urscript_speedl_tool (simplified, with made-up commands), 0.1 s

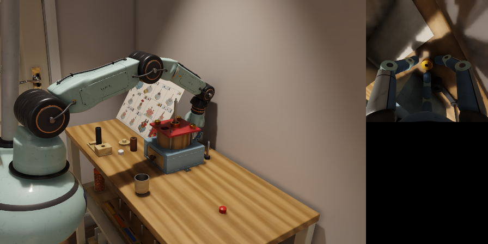R 56 621 1371, -20 98 7, 83 21 -52, 39, tips 0 -28 146, 24 14 146, -24 14 146. Base. Camera 641, 2 36 93, 100 -5 0

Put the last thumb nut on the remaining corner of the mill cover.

speedl(in_tool([0.000, 0.000, 0.000, 0.00, 0.00, 0.00]), a=5)
rq_move(185)
set_thumb([0.000, 0.000, 0.000])
set_index([0.000, 0.000, 0.000])
set_middle([0.000, 0.000, 0.000])
set_base([0.000, 0.000, 0.00])
